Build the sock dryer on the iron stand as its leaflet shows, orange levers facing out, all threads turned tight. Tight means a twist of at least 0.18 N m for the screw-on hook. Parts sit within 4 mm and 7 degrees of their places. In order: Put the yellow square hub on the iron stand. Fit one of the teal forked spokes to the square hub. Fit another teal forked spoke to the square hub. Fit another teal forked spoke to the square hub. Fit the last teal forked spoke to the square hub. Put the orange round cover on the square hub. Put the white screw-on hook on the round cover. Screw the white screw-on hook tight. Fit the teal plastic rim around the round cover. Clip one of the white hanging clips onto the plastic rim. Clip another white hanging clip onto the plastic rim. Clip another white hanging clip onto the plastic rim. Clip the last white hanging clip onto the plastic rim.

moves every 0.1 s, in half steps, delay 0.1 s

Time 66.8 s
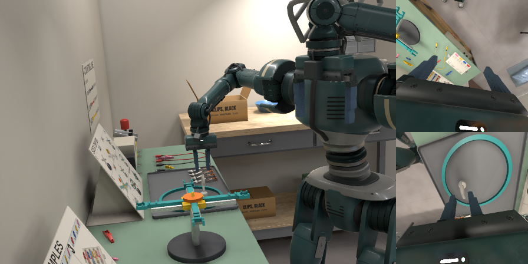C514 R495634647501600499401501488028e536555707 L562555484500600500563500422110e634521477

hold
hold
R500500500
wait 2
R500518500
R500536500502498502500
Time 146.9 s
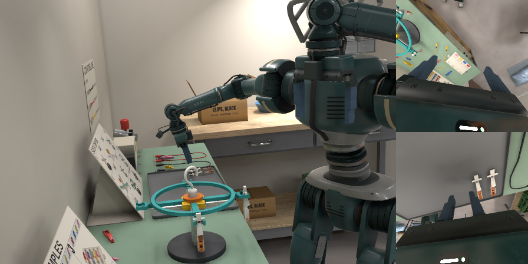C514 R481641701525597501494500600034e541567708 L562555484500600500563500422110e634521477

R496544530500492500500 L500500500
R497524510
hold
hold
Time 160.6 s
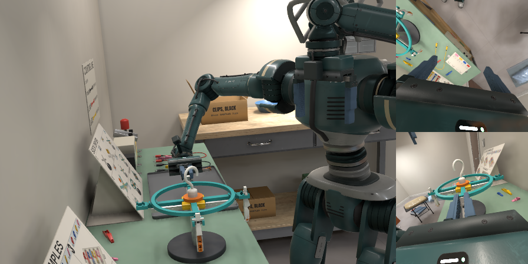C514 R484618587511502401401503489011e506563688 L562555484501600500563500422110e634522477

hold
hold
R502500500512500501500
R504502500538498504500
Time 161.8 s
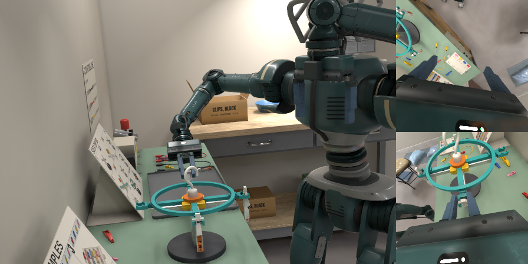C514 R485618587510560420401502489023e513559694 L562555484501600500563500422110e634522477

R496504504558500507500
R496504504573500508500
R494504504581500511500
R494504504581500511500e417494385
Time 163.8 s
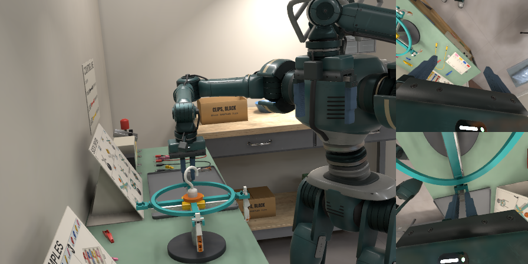C514 R485621588499599512401501486012e489558658 L562555484501600500563500422110e634522477

hold
R500494500
R500486502
R500486506
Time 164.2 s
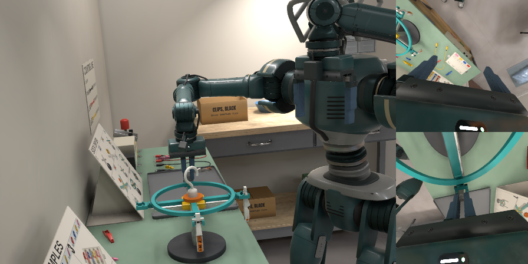C514 R485620588499599512401501486011e489558658 L562555484501600500563500422110e634522477

R499490514
R493494524500498500500
R484496531500492500500
R451498519500470500500
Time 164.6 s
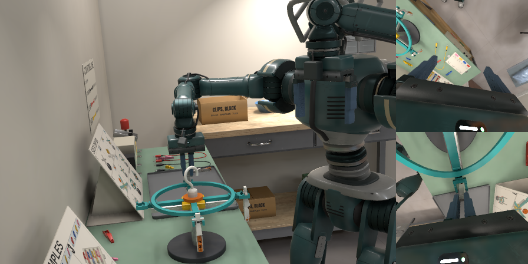C514 R484618592499599512401501484011e490558661 L562555484501600500563500422110e634522477

R418500497500448500500
R396502468502430500500
R388500442502420500500e480494431
R395500418500416500500e477494411
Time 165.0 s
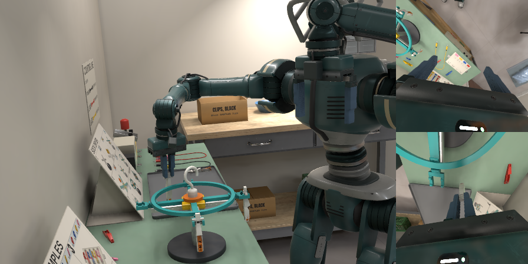C514 R463618587494599510420502439011e488557655 L562556484501600500563500422110e634522477

R406498403498414502500e480500399
R425500388498412502500e488500389
R445500379498414502500
R469500380498420502500
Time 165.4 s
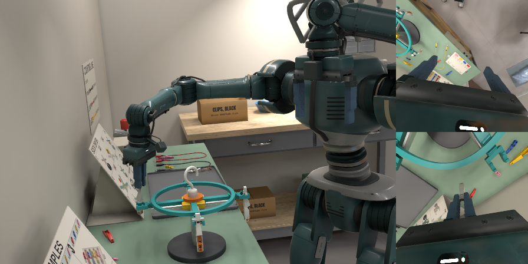C514 R448618568490599504465501406011e485557638 L562555484501600500563500422110e634522477

R492500390500428502500
R507500419500448502500
R515500453498470502500
R513500479498486500500
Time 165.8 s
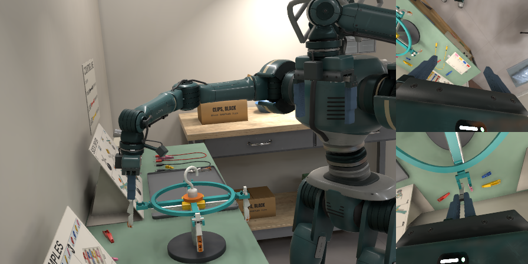C514 R447618547488599499511500401011e487558617 L562556484501600500563500422110e634522477

hold
hold
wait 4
R510498499500500496500
R520498501502500494500
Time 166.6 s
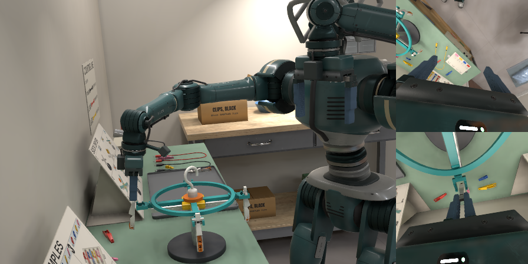C514 R448618546488599498513500401011e487558616 L562555484501600500563500422110e634522477

R520500501
R516504501500502498500
R510508501
R504510502
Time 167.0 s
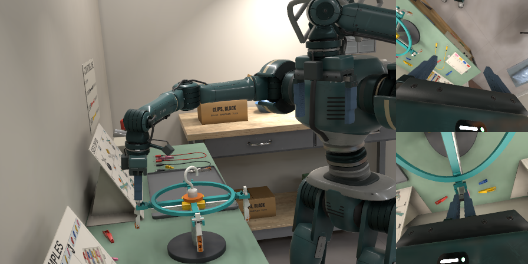C514 R452618546491600499513500401011e487558617 L562555484501600500563500422110e634522477

R502510500
R500508500
hold
hold
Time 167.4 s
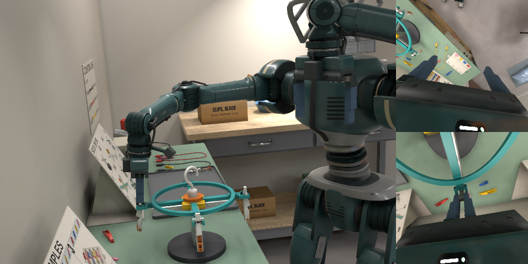C514 R453620547491600499512500401011e487559618 L562555484501600500563500422110e634522477

hold
R500500500500500500512
hold
hold
hold
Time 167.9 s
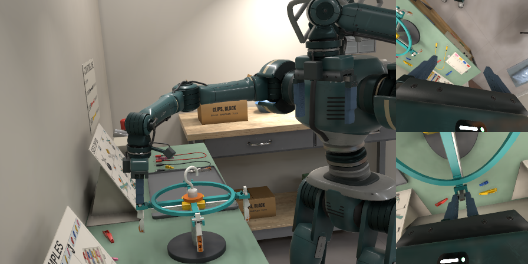C514 R453620547491600499512500401023e487559618 L562555484501600500563500422110e634522477

R502488500
R502470500
R505460520500512502511
R509464558500534502500
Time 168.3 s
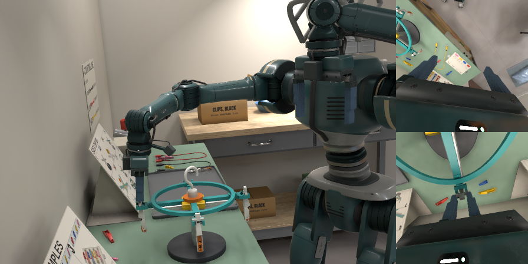C514 R453616547491600499511500401023e486557620 L562555484501600500563500422110e634522477

R511474593500554502500
R515486615500564504500
R517496625500566504500
R519500627502566502500
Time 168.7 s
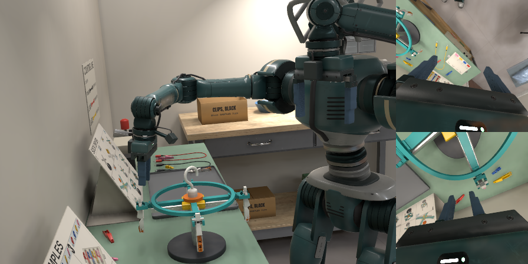C514 R455611568489599503472499404034e485555642 L562555484501600500563500422110e634522477

R517502627502566502500
R517504627502564502500
R517506627502562502500
R519508627504560502500
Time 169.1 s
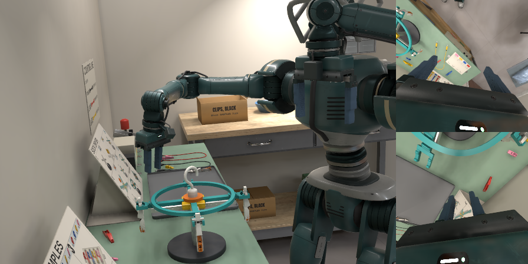C514 R458611591489599508435499424034e489555660 L562555484501600500563500422110e634522477

R519510627504560500500
R519510625504560500500
R519510625504560500500
R519512625504558500500
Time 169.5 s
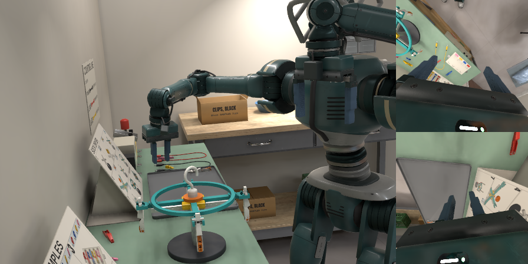C514 R462613619493599514408499460034e499557680 L562555484501600500563500422110e634522477

R519514625504558500500
R519516623504558500500
R519516623504558500500e569508552
R519518621504558500500e569512548 Le498504500
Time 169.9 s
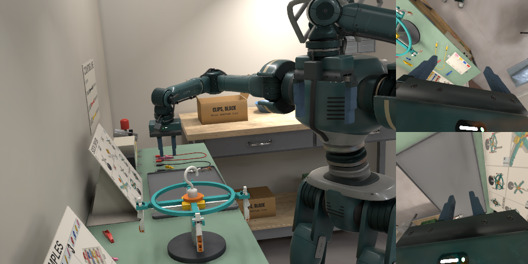C514 R466616649501598518400500509034e518559698 L562555484501600500563500422110e634522477

R521520621504558498500
R521524619504558498500
R521526619504558498500
R519528617504558498500e547504519
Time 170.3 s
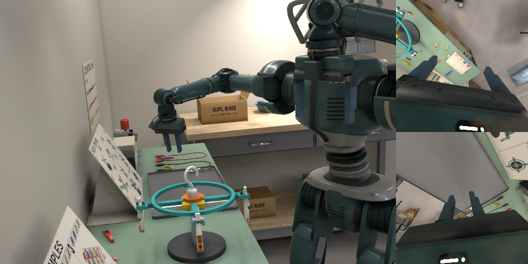C514 R470620672510598518411500546034e528560704 L562555484500600500563500422110e633523477

R519532617502560498500e541508516
R519538615502560498500e529506510
R518546611504560498500e516506505
R516554605504560498500
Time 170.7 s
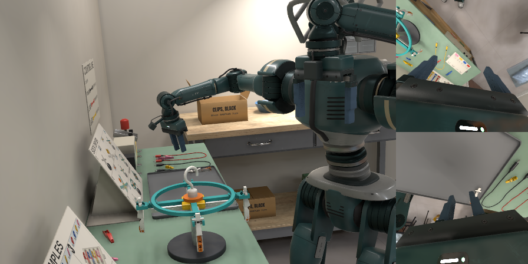C514 R474629701520597512445501583034e537561708 L562556484501600500563500422110e633522477

R513564593502556498500
R512576575500550498500
R507574550500536498500
R503560524
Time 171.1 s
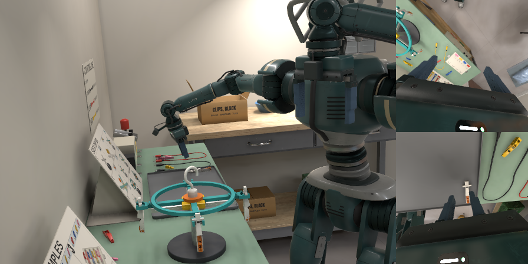C514 R477643720526597504482501598034e532563706 L562555484500600500563500422110e634522477

R500538506
R500516500
R498504500
hold
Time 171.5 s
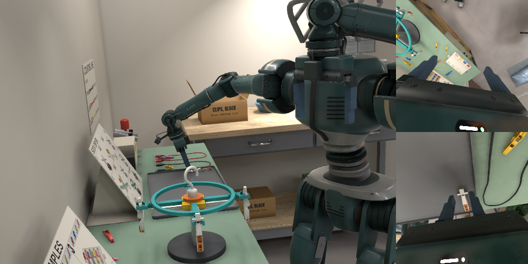C514 R477650722526597504485500599034e530564704 L562555484501600500563500422110e634522477

hold
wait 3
R502516498
R504532498500498500500
R502534498
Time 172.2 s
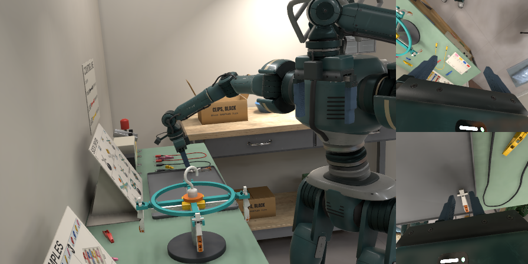C514 R477652722526597504485500599034e528564704 L562555484501600500563500422110e633522477

R500528498
R500522500
R500516500
R500508500
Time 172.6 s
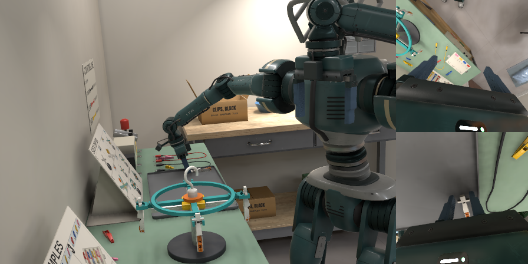C514 R477658722526597504484500599034e525565702 L562555484501600500563500422110e633522477

R500504500
hold
hold
R500500500e492492498
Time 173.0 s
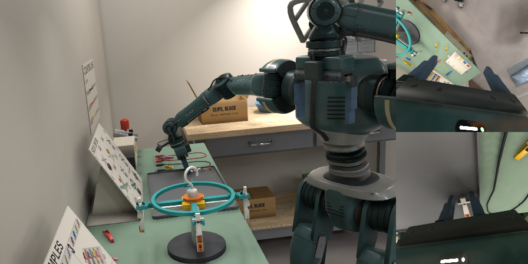C514 R477658722525597504484500599034e525565702 L562556484500600500563500422110e633522477

R500496500498500498466
hold
R500498500500500500500
hold
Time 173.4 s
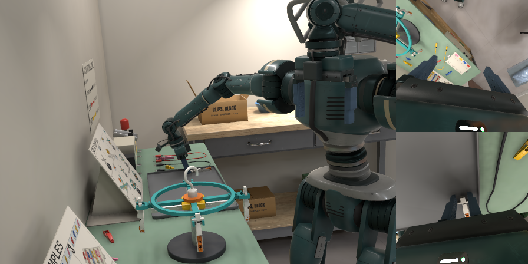C514 R477658722526596504484501599021e524564701 L562556484501600500563500422110e633522477

hold
hold
R500496500
R500482500
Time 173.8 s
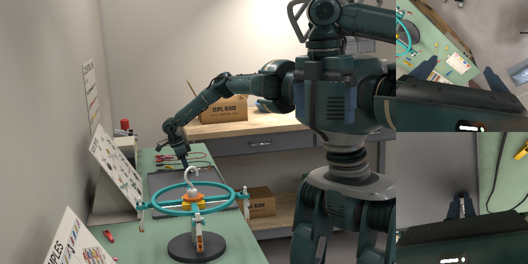C514 R477658722526596504484500599011e524564702 L562555484501600500563500422110e633522477

R500462498500500502500
R499438490498494506500
R499420476499488512500e570488532
R497416448495476524500e592490535
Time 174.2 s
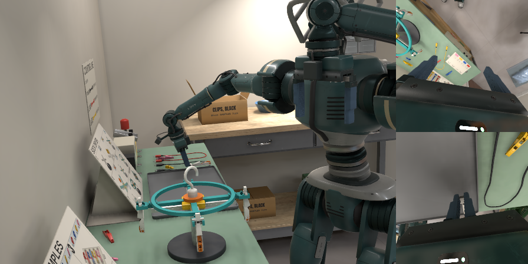C514 R477648720523597504481501598011e530562705 L562555484501600500563500422110e633522477

R495420418490466535500e602490530
R496430396484460541500e593500521
R495444382480456541500e585506513
R497458374476456539500e568520506
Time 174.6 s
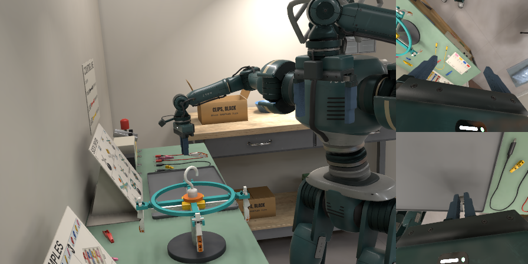C514 R477630698493600496453500588011e555560712 L562555484500600500563500422110e633522477

R498464370474456538500e554530501
R500468366470456536500e546532499
R504472362468456534500e532538496
R506474361464456530500e520542495
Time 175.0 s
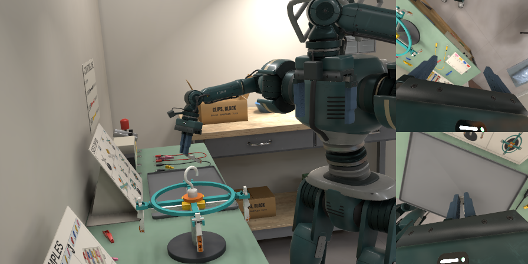C514 R477623670472592471428500569011e564567711 L562556484501600500563500422110e633522477

R506476361461456526500e506544494
R508478359459456524500e492546492
R510480359459458522500e479552489
R514480359457456519500e465556486
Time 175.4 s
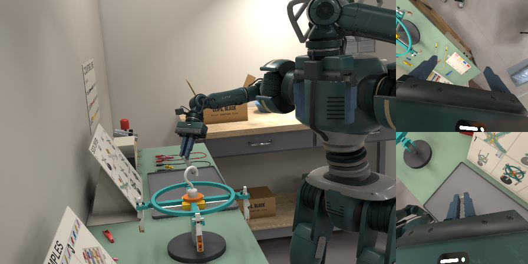C514 R479618642471574439410500543011e563576710 L562555484501600500563500422110e633522477

R516480359455456517500e451556481
R516482361453456513500e439556478
R516484369454458509500e428554470
R513490409466470504500
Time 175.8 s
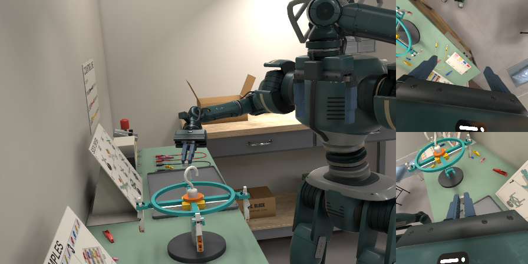C514 R482615616486550415401501516011e555585707 L562556484501600500563500422110e633522477

R507494453482484501500
R506498474488490501500
R505498476490490501500
R503498478492492500500
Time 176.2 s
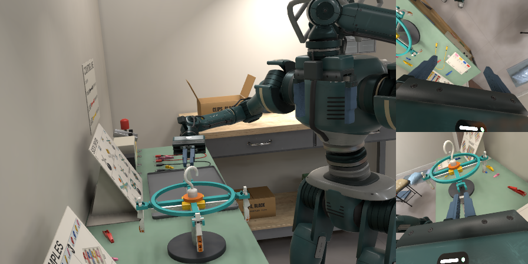C514 R484614605498537407400501503011e546592702 L562555484500600500563500422110e633522477

R503500478492492500500
R505498478490492501500
R507492486490490501500e472470506
R507488490490488501500e443396525
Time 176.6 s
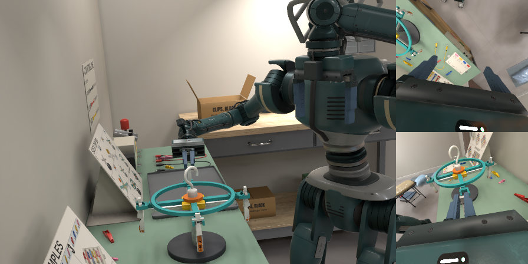C514 R485613601503532405400500497011e543594701 L562555484501600500563500422110e633522477

R503498478492492500500e413364513
R500510460494496498500e413400489
R501512456494496498500e432452476
R502504474e465480484
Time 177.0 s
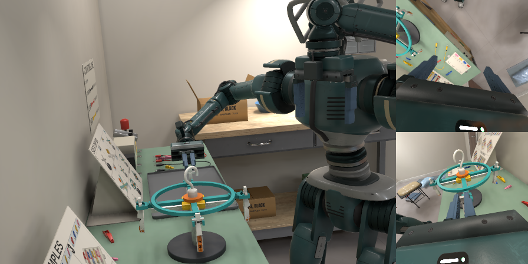C514 R486614594509526404400501491011e525570701 L562556484501600500563500422110e633522477

R502500492498500500500
hold
hold
hold
hold
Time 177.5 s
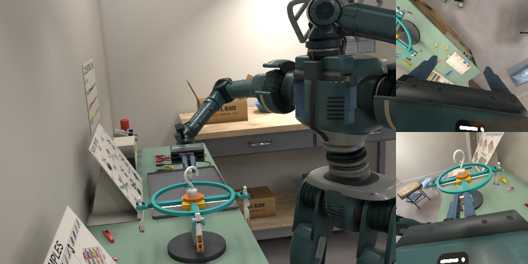C514 R486614593509526404400500491011e523569701 L562555484501600500563500422110e633522477

hold
R500498502
R498498506
R490500503500498500500e488488495
R484502497500496500500e471478486
R486502495500496500500e477486487
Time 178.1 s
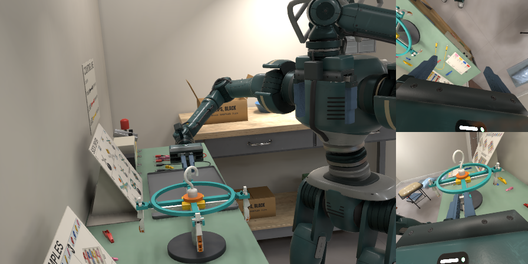C514 R484615593511526404401501489011e521567699 L562555484501600500563500422110e633522477

R494500498
hold
hold
hold
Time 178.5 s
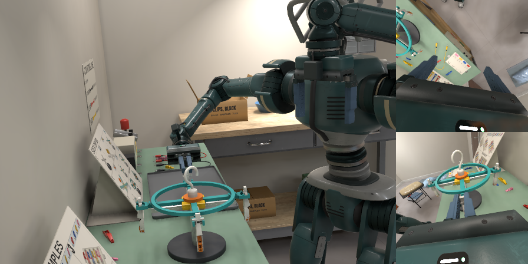C514 R483615593511526404401500489011e520566699 L562555484501600500563500422110e633522477

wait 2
R502502492
R501504484
R503504480
R503506484
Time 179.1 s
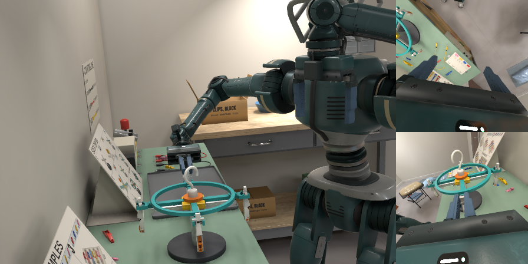C514 R483615591511526404401500489011e517565697 L562555484501600500563500422110e633522477

R501508490
R500508496
R500510500
R500508500
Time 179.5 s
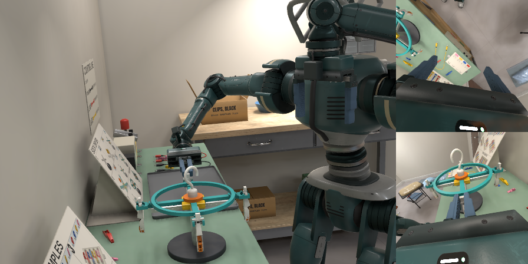C514 R484616589511526404401500489011e515563695 L562555484501600500563500422110e633522477

R500504500
hold
hold
R500502500
R500504500500500500512
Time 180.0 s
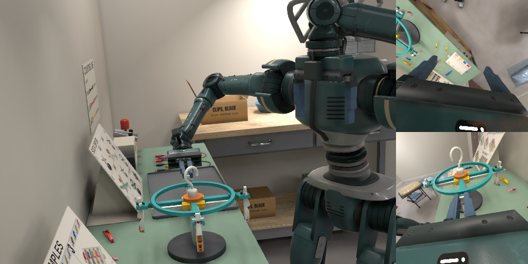C514 R484618589511526404401500489011e514563695 L562555484501600500563500422110e633522477

hold
hold
hold
R498498502
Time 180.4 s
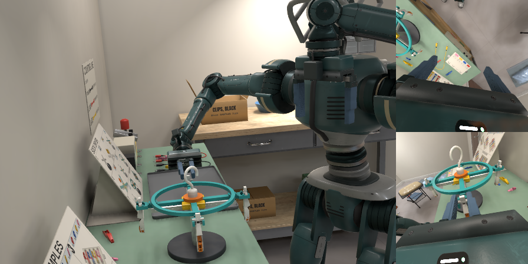C514 R484618589511526404401500489023e514563694 L562555484501600500563500422110e633522477

R497490516e513500513
R496482532e532502526
R495474552502500502500e546504533
R494466564e556502537
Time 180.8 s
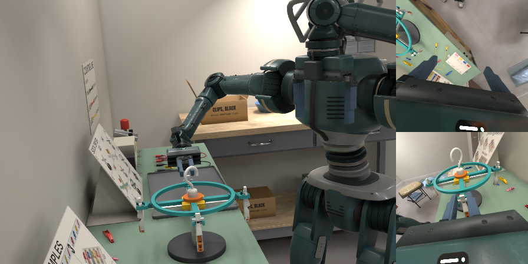C514 R483616592511526404401501489023e517563697 L562556484501600500563500422110e633522477

R493452560
R495442548
R498444530
R499456514
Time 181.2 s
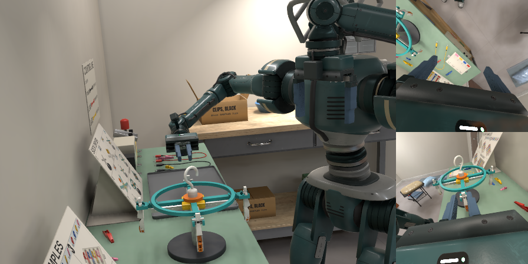C514 R482606605511526404401500489023e529563704 L562555484501600500563500422110e633522477

R500476504
hold
R500500500
hold
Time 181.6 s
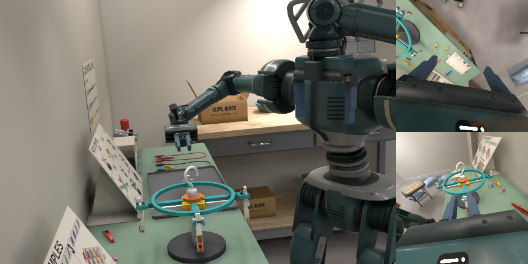C514 R482600606511526404401500488023e532562705 L562555484501600500563500422110e633522477

hold
hold
hold
hold
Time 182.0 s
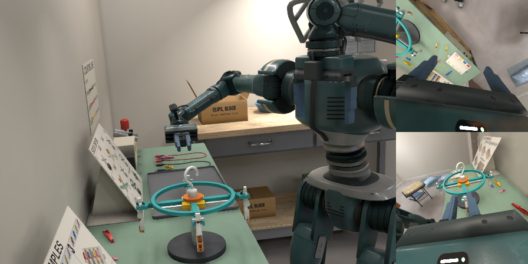C514 R482600606511526404401500488023e532562705 L562555484501600500563500422110e633522477

hold
hold
hold
hold
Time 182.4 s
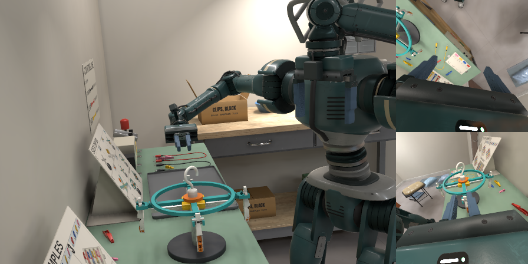C514 R482600606511526404401500488023e532562705 L562555484501600500563500422110e633522477

done
